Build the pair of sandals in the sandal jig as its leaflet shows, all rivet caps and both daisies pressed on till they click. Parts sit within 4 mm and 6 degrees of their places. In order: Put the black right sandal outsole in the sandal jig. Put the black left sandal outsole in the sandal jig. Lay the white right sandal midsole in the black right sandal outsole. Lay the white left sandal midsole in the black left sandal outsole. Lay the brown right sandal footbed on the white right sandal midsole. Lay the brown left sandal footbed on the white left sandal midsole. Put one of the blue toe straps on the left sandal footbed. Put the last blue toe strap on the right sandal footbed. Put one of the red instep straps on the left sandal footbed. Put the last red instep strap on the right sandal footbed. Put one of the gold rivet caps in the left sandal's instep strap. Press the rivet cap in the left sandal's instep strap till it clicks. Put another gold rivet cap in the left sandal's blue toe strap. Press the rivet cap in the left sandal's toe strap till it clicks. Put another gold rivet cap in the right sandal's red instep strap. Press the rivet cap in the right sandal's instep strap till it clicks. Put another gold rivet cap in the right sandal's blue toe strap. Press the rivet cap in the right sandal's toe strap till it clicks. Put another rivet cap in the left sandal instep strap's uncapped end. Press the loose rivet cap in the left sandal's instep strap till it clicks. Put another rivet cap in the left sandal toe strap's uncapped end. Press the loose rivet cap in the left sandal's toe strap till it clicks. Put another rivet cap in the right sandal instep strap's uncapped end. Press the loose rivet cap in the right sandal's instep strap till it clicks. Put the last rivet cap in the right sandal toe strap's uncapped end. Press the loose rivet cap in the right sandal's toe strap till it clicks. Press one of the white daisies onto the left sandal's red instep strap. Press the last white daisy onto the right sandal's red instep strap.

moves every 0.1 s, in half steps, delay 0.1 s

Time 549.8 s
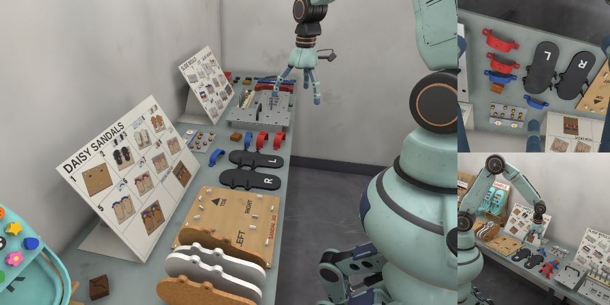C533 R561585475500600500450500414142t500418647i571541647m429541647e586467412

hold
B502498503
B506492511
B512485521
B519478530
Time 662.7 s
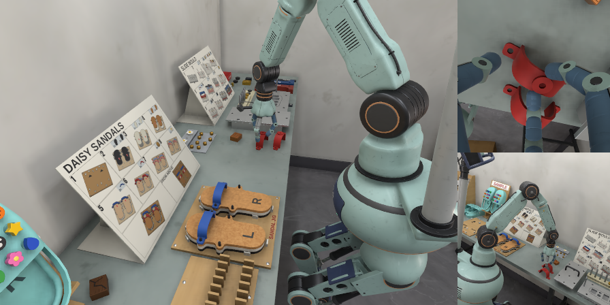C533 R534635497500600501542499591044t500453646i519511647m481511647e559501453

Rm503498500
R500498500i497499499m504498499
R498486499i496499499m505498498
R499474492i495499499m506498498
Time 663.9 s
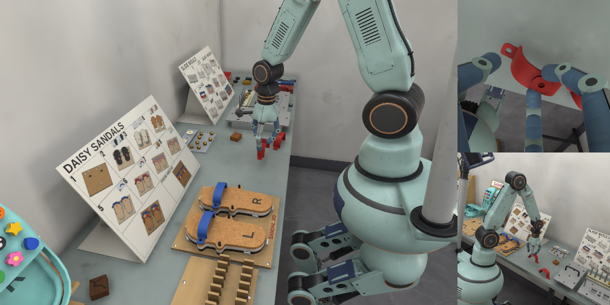C533 R532626463500600501538499592040t500453646i516509647m484509646e565489433

R485490392499496502500
R481490394499496502500
R476488393497496500500
R472488394497496500500
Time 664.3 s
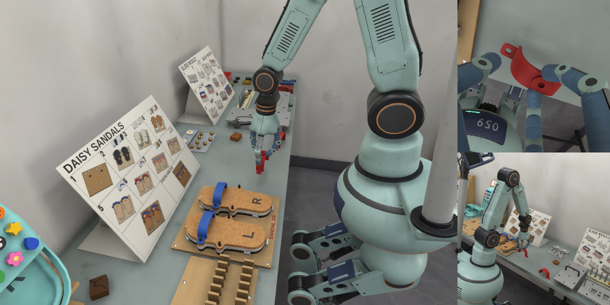C533 R528623440500600502535498594040t500453646i516509647m484509646e568486423

R468490396497494500500
R464490398
R460490400497496500500
R455490398497496500500
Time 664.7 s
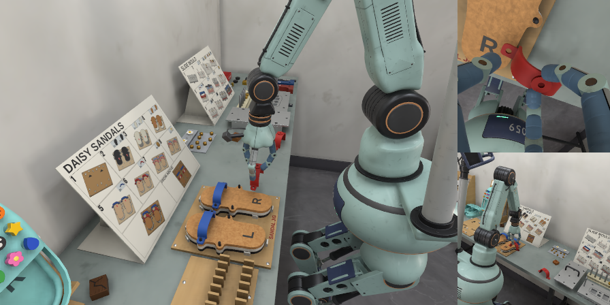C533 R520621417500600502532498595040t500453646i516509647m484509646e568485417

R451490400497496500500
R449490403497496500500
R449490403497496500500
R447492405497496500500
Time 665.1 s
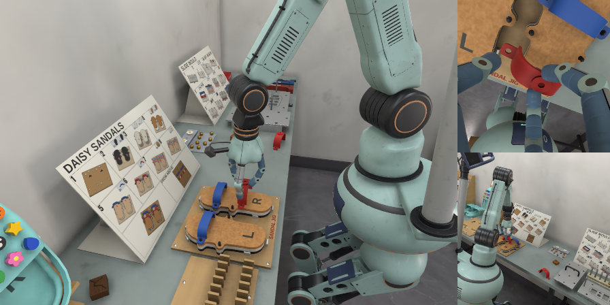C533 R510619396500600502529499596040t500453646i516509647m484509646e563487411

R447494405497496500500
R454502413497496500500
R465516436
R479524463499498502500
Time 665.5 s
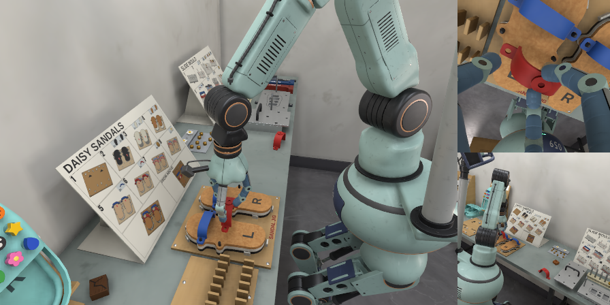C533 R499618377500600501526499597040t500453646i516509647m484509646e555492403

R490518484
hold
hold
hold
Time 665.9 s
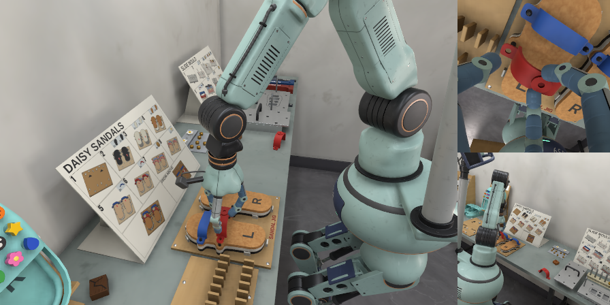C533 R497622373499600501525499597040t500453646i516509647m484509646e550495400

R497506500503500503500
R496512502507502504500
R497516500
R499516502502500501500
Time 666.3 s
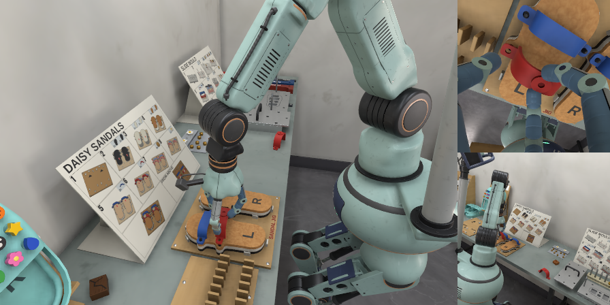C533 R497623374498600504526497597040t500453646i516509647m484509646e550496399

R499516502
R500514500
R500508500
hold
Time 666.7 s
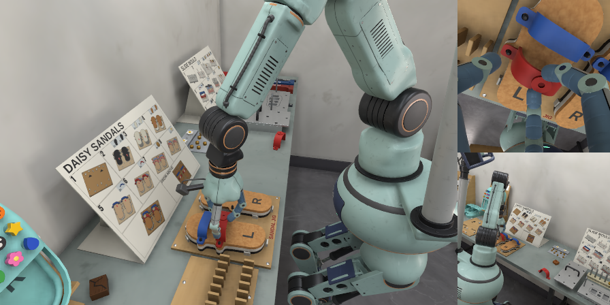C533 R496626374498600504526497597040t500453646i516509647m484510646e548497398

R500500500
hold
Ri504502499m496502499
hold
hold
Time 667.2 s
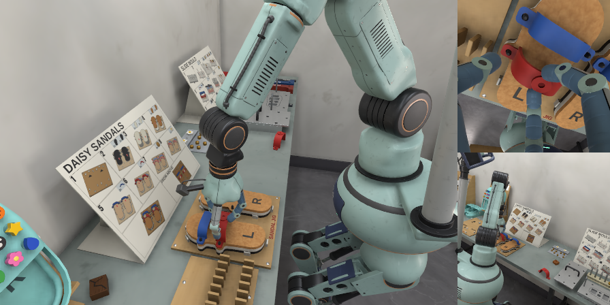C533 R496627374498600504526497597040t500453646i516509647m484510646e548498398

Ri504502499m496502499
Ri505503500m495503500
Ri505503501m494503501
Ri506504501m493504501
